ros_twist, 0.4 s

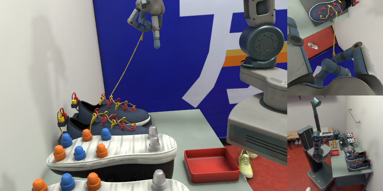R 578 109 360, 44 7 -90, 87 -28 41, 84, tips 0 -126 136, 8 0 129, 0 -23 98, -6 0 129. Base. Camera -122 708 433, 72 -60 -34, -66 -75 -7

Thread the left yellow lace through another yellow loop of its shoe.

twist: {linear: {x: -0.007, y: -0.013, z: 0.020}, angular: {x: 0.00, y: 0.00, z: 0.00}}
gripper: {position: 0.084}
thumb: {thumb_x: 0.000, thumb_y: 0.000, thumb_z: 0.000}
index: {index_x: 0.000, index_y: 0.000, index_z: 0.000}
middle: {middle_x: 0.000, middle_y: 0.000, middle_z: 0.000}
ring: {ring_x: 0.000, ring_y: 0.000, ring_z: 0.000}
cmd_vel: {linear: {x: 0.000, y: 0.000}, angular: {z: 0.000}}
